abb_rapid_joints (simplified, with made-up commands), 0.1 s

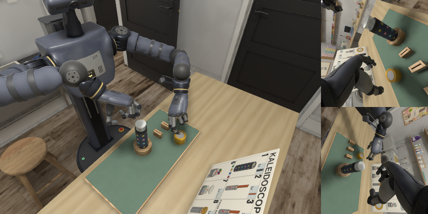R joints 125 50 -104 116 94 -55 -2, 514 -130 250, 35 -16 -92, 43 90 0, 31, tips 15 16 107, 16 79 108, 7 44 74, -10 40 66, -21 39 59. L joints 70 35 -60 98 73 -67 -33, 603 80 122, 41 7 -91, -17 98 0, 70, tips 15 -4 124, 24 -89 125, 6 -89 125, -10 -40 66, -21 -39 59. Torso joints 647. Camera 869 -360 730, -47 54 -70, 75 66 1
T_ROB_R: MoveAbsJ [124.8,50.3,-103.7,115.7,94.4,-55.1,-2.5], v10, fine, tool0;
T_ROB_R: g_MoveTo 30.6;
T_ROB_R: Set_thumb [15.3,15.6,107.1];
T_ROB_R: Set_index [16.0,78.8,107.7];
T_ROB_R: Set_middle [6.6,43.5,73.7];
T_ROB_R: Set_ring [-10.0,40.0,65.8];
T_ROB_R: Set_little [-21.1,39.2,59.1];
T_ROB_L: MoveAbsJ [70.5,35.4,-59.6,97.8,72.6,-66.8,-32.7], v10, fine, tool0;
T_ROB_L: g_MoveTo 69.8;
T_ROB_L: Set_thumb [15.0,-4.2,124.4];
T_ROB_L: Set_index [23.7,-88.9,125.0];
T_ROB_L: Set_middle [6.0,-89.1,124.9];
T_ROB_L: Set_ring [-10.2,-40.0,66.1];
T_ROB_L: Set_little [-20.9,-39.4,59.2];
Set_torso [646.6];

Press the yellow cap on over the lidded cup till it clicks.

T_ROB_R: MoveAbsJ [126.8,55.4,-102.3,114.0,98.7,-59.9,-7.5], v300, fine, tool0;
T_ROB_R: Set_thumb [15.4,15.5,107.1];
T_ROB_R: Set_index [15.3,78.7,107.7];
T_ROB_R: Set_middle [6.6,43.5,73.8];
T_ROB_R: Set_ring [-10.1,39.9,65.8];
T_ROB_R: Set_little [-21.4,39.3,58.6];
T_ROB_L: MoveAbsJ [67.0,35.8,-60.7,97.9,70.2,-63.6,-33.4], v300, fine, tool0;
T_ROB_L: Set_thumb [15.0,-4.1,124.4];
T_ROB_L: Set_index [23.6,-89.1,125.0];
T_ROB_L: Set_middle [6.0,-89.0,124.9];
T_ROB_L: Set_ring [-10.3,-39.7,66.6];
T_ROB_L: Set_little [-21.1,-39.2,58.4];
